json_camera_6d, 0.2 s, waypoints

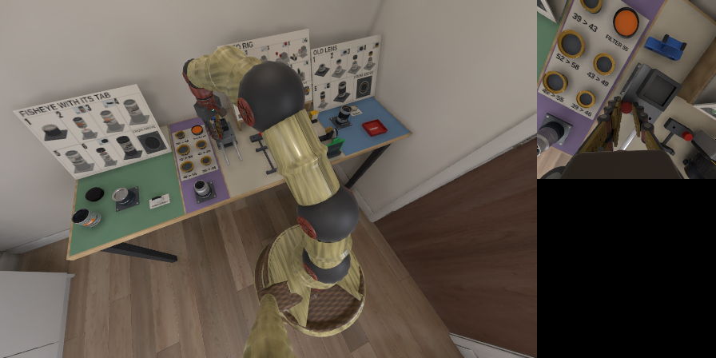R -230 -202 816, 0 49 87, 56 -72 40, 21. Base. Camera 713, 0 -49 -87
{"arm": {"position": [-0.230, -0.202, 0.816], "rotation": [-0.826, -0.494, 0.270, 0.563, -0.721, 0.403], "gripper": 0.021}, "base": [0.000, 0.000, 0.000]}

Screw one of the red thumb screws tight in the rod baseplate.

{"arm": {"position": [-0.230, -0.203, 0.816], "rotation": [-0.825, -0.495, 0.273, 0.565, -0.720, 0.402], "gripper": 0.031}, "base": [0.000, 0.000, 0.000]}
